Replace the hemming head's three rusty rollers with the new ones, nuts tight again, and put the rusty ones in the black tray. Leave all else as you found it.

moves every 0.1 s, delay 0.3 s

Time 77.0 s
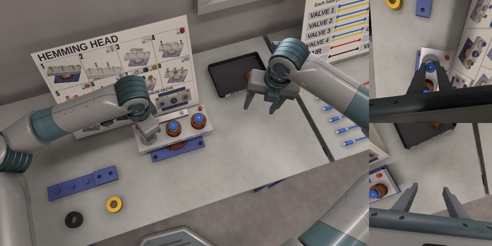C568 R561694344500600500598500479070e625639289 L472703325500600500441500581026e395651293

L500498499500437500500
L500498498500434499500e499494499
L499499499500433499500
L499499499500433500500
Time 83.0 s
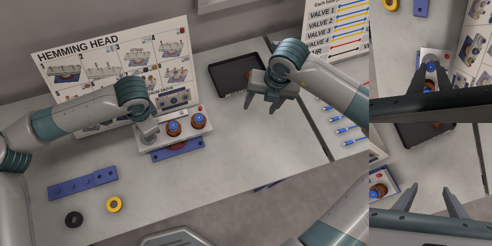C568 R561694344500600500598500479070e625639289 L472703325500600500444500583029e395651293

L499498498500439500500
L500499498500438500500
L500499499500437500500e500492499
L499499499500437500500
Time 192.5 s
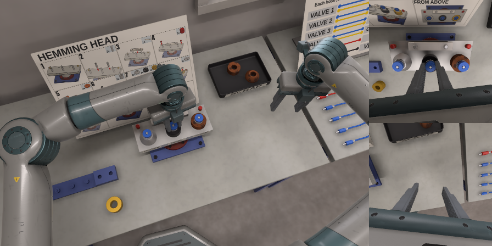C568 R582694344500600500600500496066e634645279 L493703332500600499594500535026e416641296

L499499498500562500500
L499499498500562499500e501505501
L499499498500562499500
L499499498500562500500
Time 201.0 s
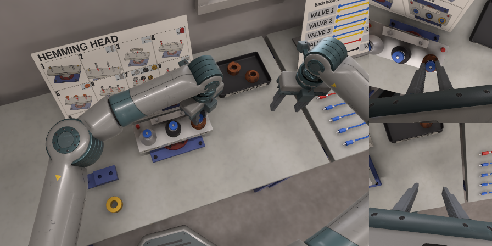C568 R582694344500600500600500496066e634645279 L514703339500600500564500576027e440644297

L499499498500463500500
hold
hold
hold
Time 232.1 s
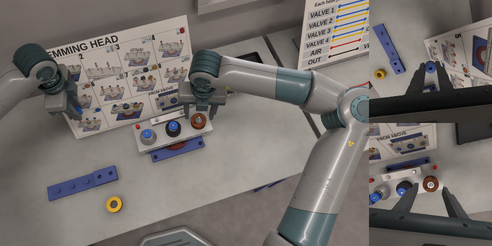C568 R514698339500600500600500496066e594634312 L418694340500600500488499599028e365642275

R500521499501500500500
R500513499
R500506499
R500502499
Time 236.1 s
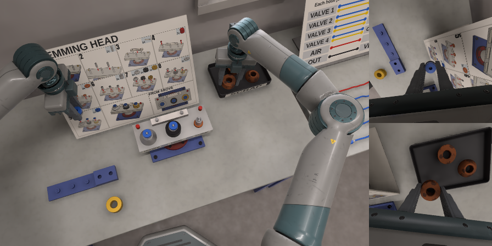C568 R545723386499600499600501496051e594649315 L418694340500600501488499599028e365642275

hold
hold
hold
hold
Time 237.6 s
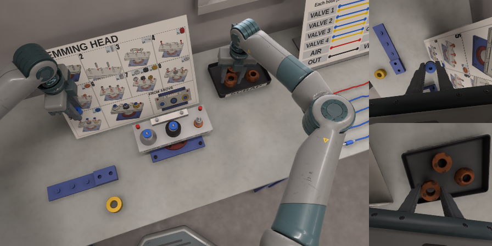C568 R547729390500600500600500496051e592653317 L418694340500600501488499599028e365642275

R500507499
R499503499
hold
R499500498500501500514
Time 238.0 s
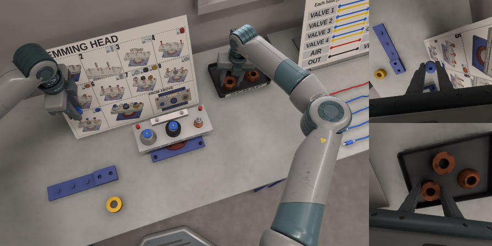C568 R547735390500600500600500496051e591656317 L418694340500600500488500599028e365642275

R499500498500500500510
hold
R500499499
hold
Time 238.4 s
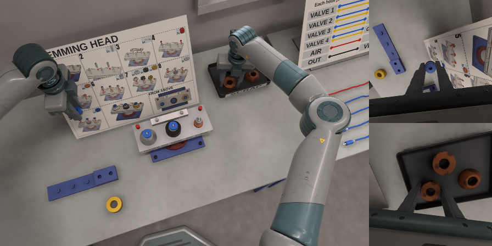C568 R547735390500600500600500496062e591657317 L418694340500600501488499599028e364642275

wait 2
R500490498
R500481498
R499468497
R499460492
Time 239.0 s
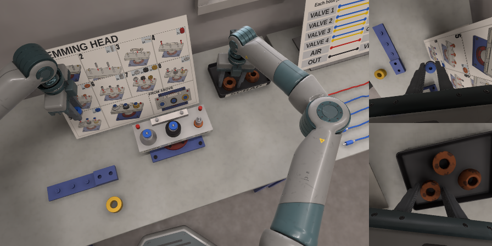C568 R547735390500600500600500496061e591657317 L418694340500600500488499599028e364642275

R498455479
R498456464500500499511
R496463451e527479482
R494470442
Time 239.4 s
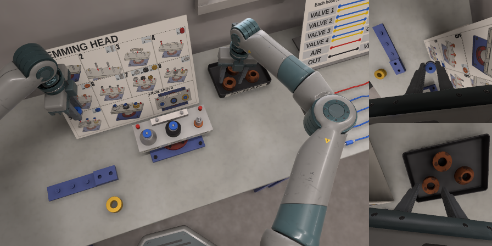C568 R547725389500600500600500496061e592653316 L418694340500600500488500599028e365642275

R491478437
R489483435
R486487435
R484490435
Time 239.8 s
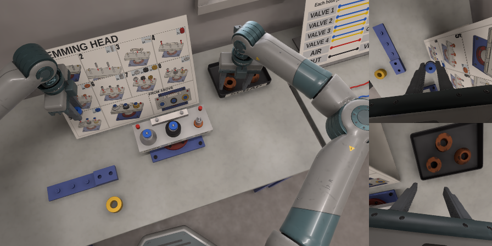C568 R545712372501600501600499496072e602645310 L418694340500600500488500599028e365642275

R480492436e512495490
R478494436e506493494
R474497437e499492499
R471498439e495493503
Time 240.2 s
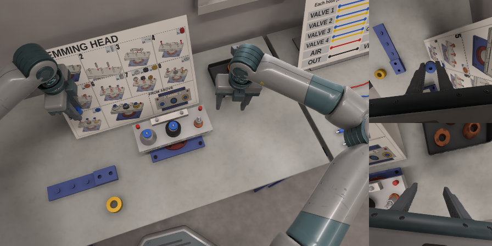C568 R541708349501600501600499496072e611643303 L418694340500600500488500599028e365642275

R467500440e487493509
R463501442e480492514
R460502445e471490519
R457504447e464490523
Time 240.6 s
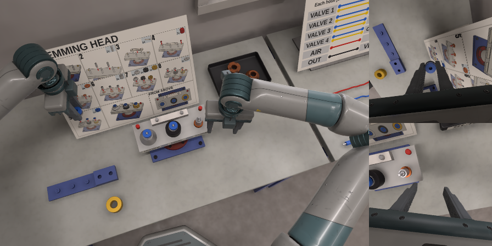C568 R532707328501600501600499496072e613640301 L418694340500600500488500599028e365642275

R454505450e455489526
R451506452e447489528
R449507455499500501500e439489527
R446507458
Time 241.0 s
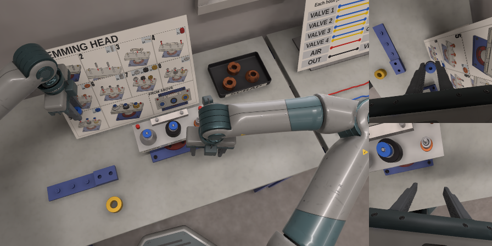C568 R518708309501600501600499496072e604636307 L418694340500600500488500599028e365642275

R444509462
R442509465
R441511468e422500516
R440511471e422500510
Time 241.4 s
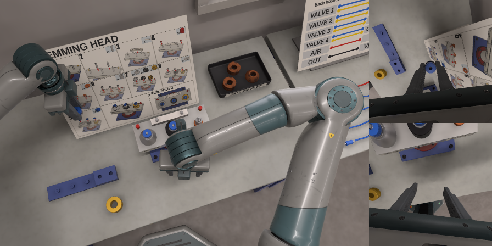C568 R500710294501600501600499496072e583632316 L418694340500600500488500599028e365642275

R440512474
R440513477
R439515480
R439516482e434514495
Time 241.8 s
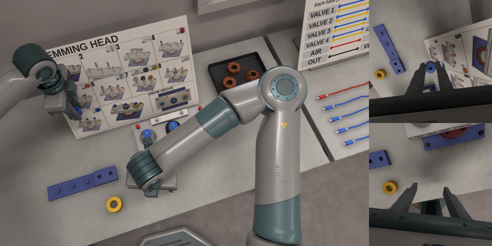C568 R476715282501600501600499496072e547630323 L418694340500600500488500599028e365642275

R442518485e440515493
R448519488e447516491
R461520492e463517494
R475518495
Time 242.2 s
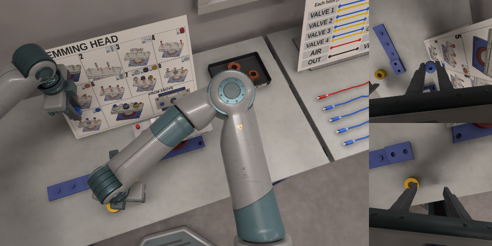C568 R457720277501600500600499496072e528634322 L418694340500600500488499599028e365642275

R489511498
hold
R500500500
hold
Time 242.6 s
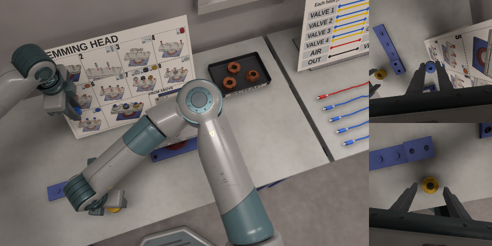C568 R443727274501600500600499496072e511639319 L418694340500600501488499599028e365642275

hold
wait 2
R503500500
hold
hold
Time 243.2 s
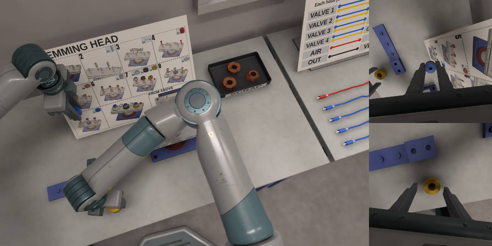C568 R443728274500600500600500496072e511640319 L418694340500600501488499599028e365642275

hold
R502507499
R503515499
R503521498499500500500
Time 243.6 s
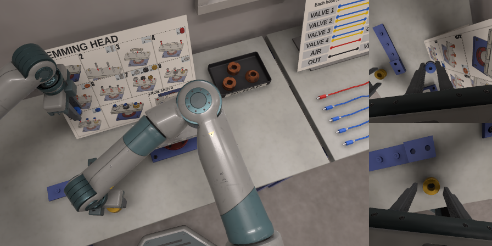C568 R443728274500600500600500496072e511640319 L418694340500600501488499599028e365642275

R503520499
R502515499
R501508499
R501503499
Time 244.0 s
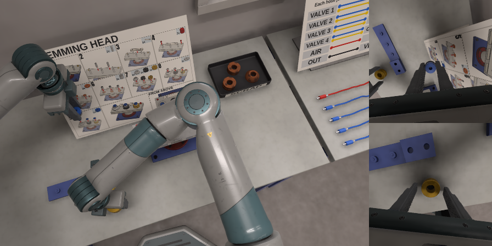C568 R444733274500600500600500496072e511643320 L418694340500600501488499599028e365642275

hold
hold
R501499499500500500472
hold
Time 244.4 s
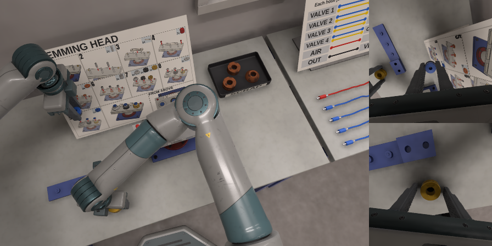C568 R444737274500600500600500496072e511646320 L418694340500600501488499599028e365642275

hold
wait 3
R502492500501500501490
R503484500
R511476503
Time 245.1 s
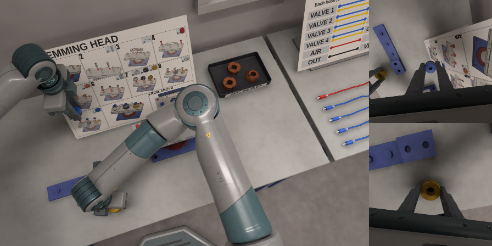C568 R444737274500600499600500496052e511646320 L418694340500600501488499599028e365642275

R521470507
R533465513
R542462517e551474506
R547461521e557474504
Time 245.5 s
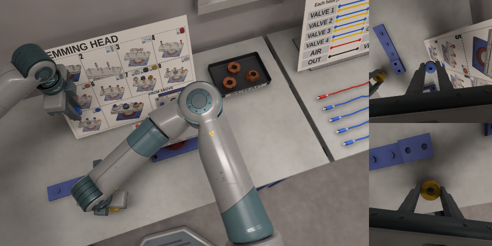C568 R446731275499600500600501496052e512643320 L418694340500600501488499599028e365642275

R548461523e562476502
R548462526e565481500
R548464528e566484497
R547465530e565487494
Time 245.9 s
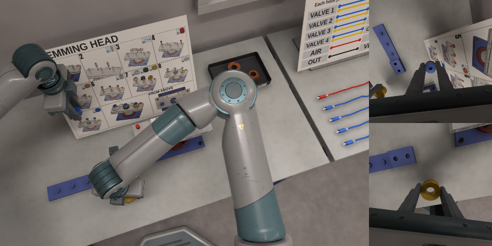C568 R460718281499600500600501496052e529634323 L418694340500600501488499599028e365642275

R547466532e563491491
R545467534e561492488
R544468537
R542469540
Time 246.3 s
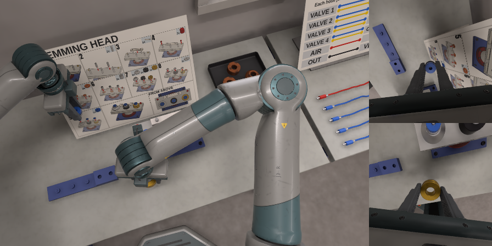C568 R477706292499600500600501496052e553627322 L418694340500600501488499599028e364642275

R541471542
R539474545
R538477548e536504487
R536482551e530506489
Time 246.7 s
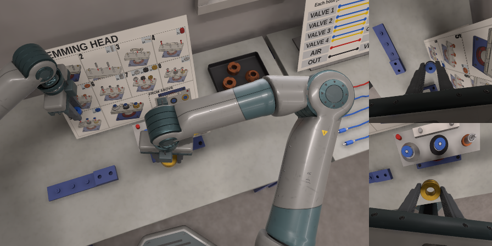C568 R492695305499600500600501496052e574625317 L418694340500600501488499599028e365642275

R535489552e524509492
R531501550e517513496
R526514545
R517528533
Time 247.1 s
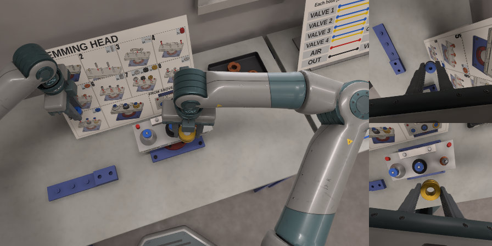C568 R506688322499600499600501496052e589627312 L418694340500600501488499599028e365642275

R510536521
R504535509
R501527503
R499515499
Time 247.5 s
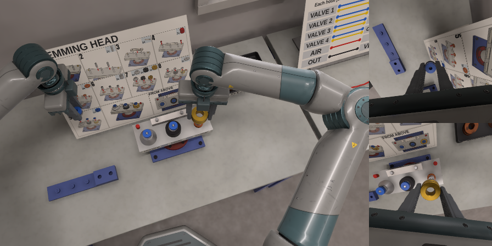C568 R514694337499600499600501496052e595633311 L418694340500600501488499599028e365642275

hold
hold
hold
hold
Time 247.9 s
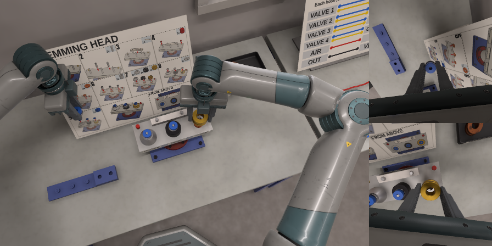C568 R515703339499600500600501496052e596639312 L418694340500600500488499599028e365642275

hold
R499498498
R498498498
hold
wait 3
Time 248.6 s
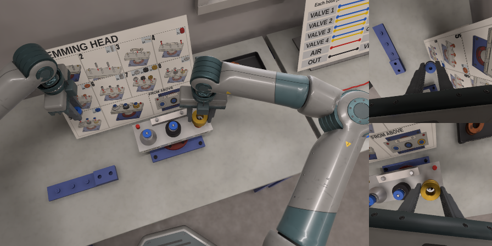C568 R514704339499600500600501496052e596639312 L418694340500600500488499599028e365642275

R500499499
R499500499500500499500
R499502500
R499503499
R500504499
R500504499
R500505499
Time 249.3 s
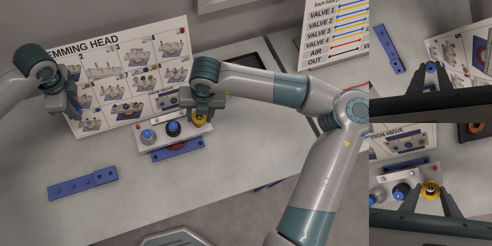C568 R514704339500600500600500496052e595639313 L418694340500600501488499599028e365642275

R500505499
R500505498e499501501
R500505498
R500505498
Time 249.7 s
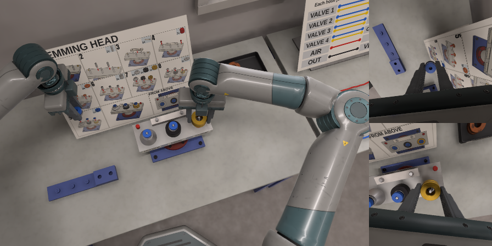C568 R514706339500600500600500496052e595640313 L418694340500600501488499599028e365642275

R500505499
R500505499
R500505499
R500503499
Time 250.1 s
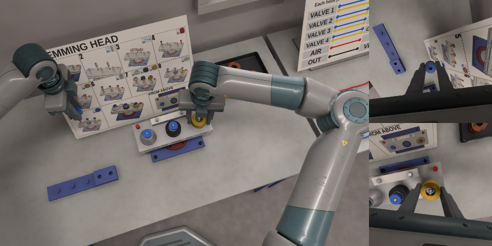C568 R514709339500600500600500496052e595641313 L418694340500600501488499599028e365642275

hold
hold
R499500499501500500514
hold
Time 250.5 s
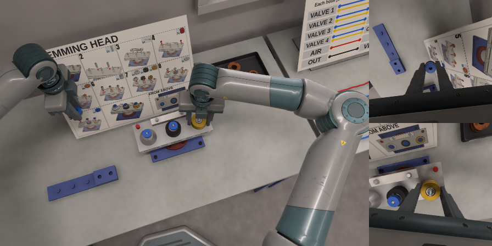C568 R514711339500600500600500496052e595642313 L418694340500600500488499599028e364642275

hold
hold
R500497498 L502499499
R500489499 L509499498
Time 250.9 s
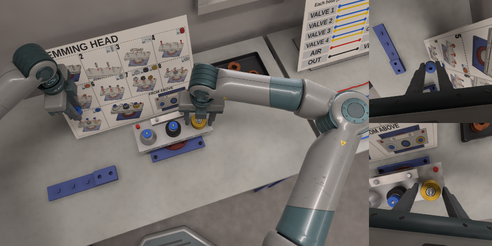C568 R514712339500600501600500496066e595642313 L418694340500600500488499599028e365642275

R500479499 L520498498499500500500
R500468499 L535497498
R502463499 L548497499
R509466500 L558497499500501500500
R520474501e513490490 L563498498
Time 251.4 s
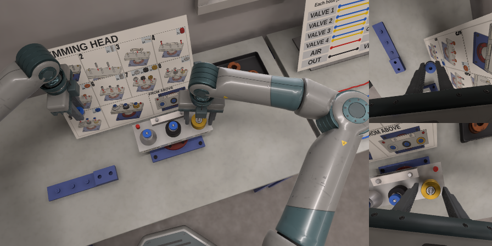C568 R514708339500600501600500496066e595641313 L421694340500600500488500599028e366642276

R537482504e526496483 L566498498501501499500e544495523
R552487506e536502478 L566498498e546494521
R562491508e541508474 L566497498
R565495509500500500500e541510472 L565499498500501500500
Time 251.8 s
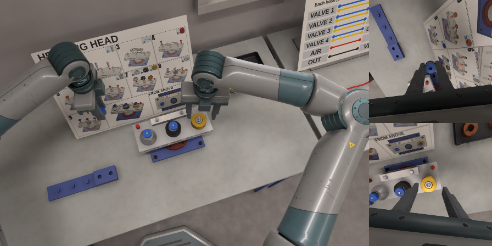C568 R518696340500600501600500496066e600635309 L443693340499600499489501599028e382641286

R566497509 L565500498
R566498509 L564500498
R566498508 L564500498501501499500
R566499508 L564500498
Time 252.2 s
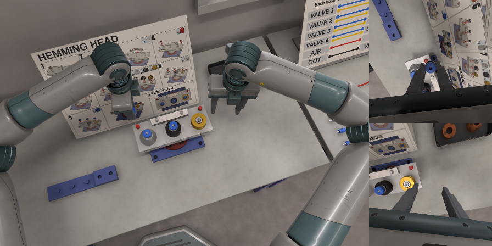C568 R537694342500600501600500496066e611637302 L464693339500600500489500599028e395639291

R563500508 L564502498501501499500
R558500508e521508477 L563503498e561500504
R546500506 L559506498
R532500503 L551507498
